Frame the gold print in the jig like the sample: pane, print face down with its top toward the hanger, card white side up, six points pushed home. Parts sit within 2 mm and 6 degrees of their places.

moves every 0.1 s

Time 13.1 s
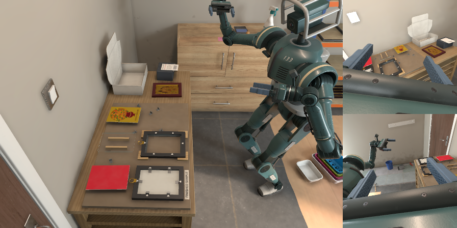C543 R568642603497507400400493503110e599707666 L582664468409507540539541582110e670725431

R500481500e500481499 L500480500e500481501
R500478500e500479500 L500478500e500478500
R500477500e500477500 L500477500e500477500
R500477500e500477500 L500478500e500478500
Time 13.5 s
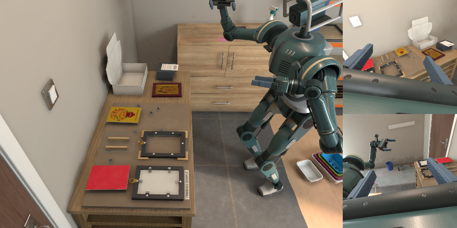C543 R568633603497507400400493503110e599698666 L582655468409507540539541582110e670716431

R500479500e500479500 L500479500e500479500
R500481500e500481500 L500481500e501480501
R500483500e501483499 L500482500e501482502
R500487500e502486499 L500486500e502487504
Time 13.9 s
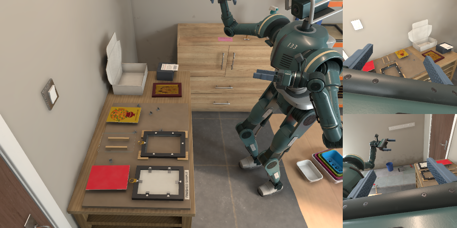C543 R568625603497507400400493503110e599690666 L582647468409507540539541582110e670707431

R500492500e501492499 L500492500e501493503
L500498500
hold
hold
hold
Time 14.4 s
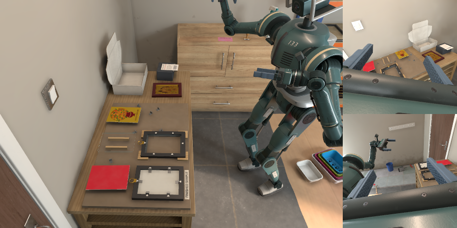C543 R568624603497507400400493503110e599688666 L582646468409507540539541582110e670706432

hold
R500500500 B501501500
B502503499
B505507497
B508511495
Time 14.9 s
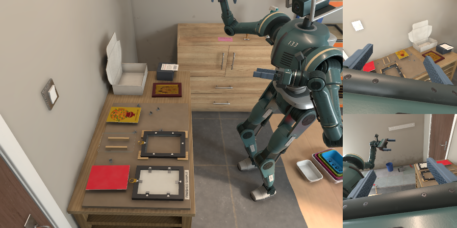C543 R568624602496507400400493503110e599688665 L581646467409507540540541582110e669706431

B510515493
B513518492
B515522490
B518525489
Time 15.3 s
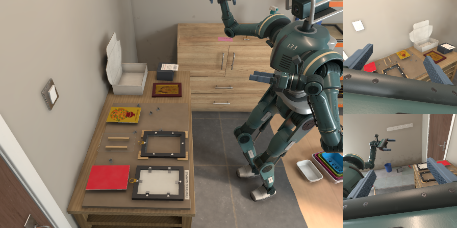C543 R565624596494507400400493506110e598688658 L576646461410507543542541581110e663706423

B520528487
B522531486
B523533485
B524535485
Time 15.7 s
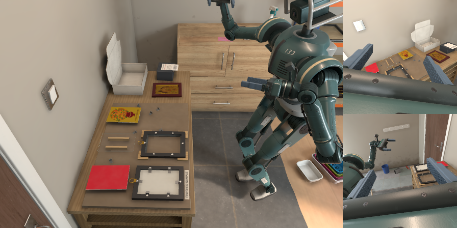C543 R561624586490507401401493509110e597688646 L567646450412507546545541580110e652706409

B526536484
B527538483
B528539482
B528540482
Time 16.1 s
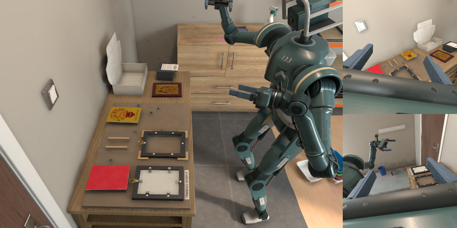C543 R556624574485507401401493514110e594688632 L554646437414507550549541577110e638706392

B529540482
B529541482
B529540482
B528539483
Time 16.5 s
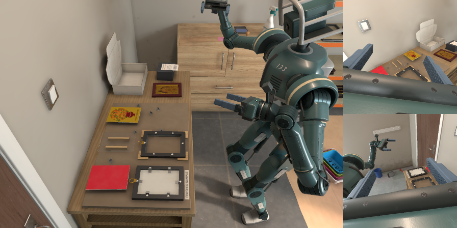C543 R549624560480507402402493519110e590688617 L540646424417507555553541575110e622706375

B527538483
B526536484
B525535484
B523532485
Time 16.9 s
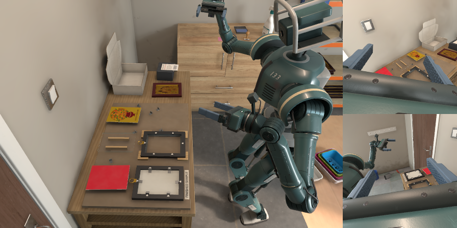C543 R542624549476507403403493524110e586688603 L527646413419507559556541572110e606706360

B521530486
B519527488
B517525489
B515522491
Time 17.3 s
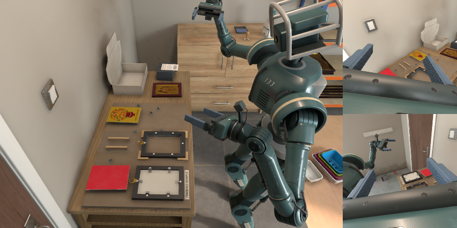C543 R537624540472507404404493528110e582688593 L517646406422507562559541570110e593706349

B513518492
B510514494
B507510495
B505507497
